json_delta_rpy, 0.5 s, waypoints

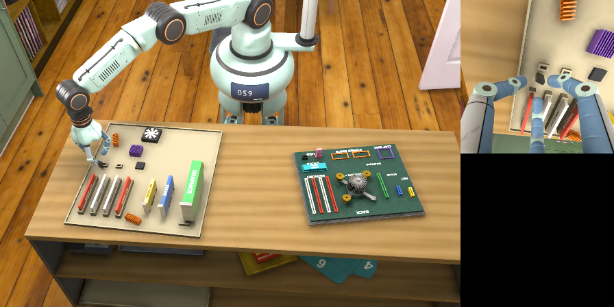R 504 -476 75, 0 1 -100, 34 94 1, 35, tips 0 -26 147, 23 12 147, -22 13 146. Base. Camera 1474 85 1176, -67 -9 -74, -8 100 -4

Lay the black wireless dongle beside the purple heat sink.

{"arm": {"position": {"x": -0.1, "y": 2.1, "z": -13.6}, "rotation": {"roll": -0.5, "pitch": -0.2, "yaw": 0.0}, "grip": 0.08, "thumb": {"thumb_x": 0.0, "thumb_y": 14.4, "thumb_z": -6.3}, "index": {"index_x": -17.4, "index_y": -9.4, "index_z": -9.2}, "middle": {"middle_x": 16.1, "middle_y": -9.2, "middle_z": -8.3}}}
